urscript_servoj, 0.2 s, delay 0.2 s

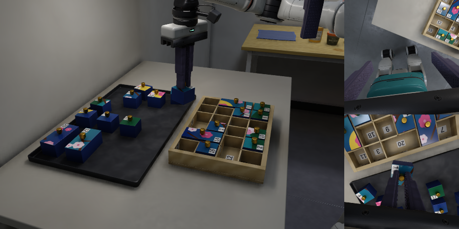R joints 81 74 -67 95 88 -104 -102, 436 -451 147, 1 -1 -100, 84 55 0, 12. L joints 137 4 -88 85 -43 98 -95, 301 -53 362, 0 0 -100, 0 -100 0, 128. Torso joints 364. Base. Camera 614 337 484, -16 -86 -48, -98 18 -1
servoj([1.4116, 1.2862, -1.1647, 1.6664, 1.5319, -1.8205, -1.7889]) # right
rq_move(230) # right
servoj([2.3891, 0.0629, -1.5406, 1.4763, -0.7578, 1.7045, -1.6548]) # left
rq_move(0) # left
set_torso([0.364])
set_base([0.000, 0.000, 0.0000])

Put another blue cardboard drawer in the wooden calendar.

servoj([1.3653, 1.4454, -1.1310, 1.9804, 1.6372, -1.8032, -1.0817]) # right
rq_move(254) # right
servoj([2.3897, 0.0633, -1.5404, 1.4773, -0.7583, 1.7039, -1.6543]) # left
set_base([0.000, 0.000, 0.0001])
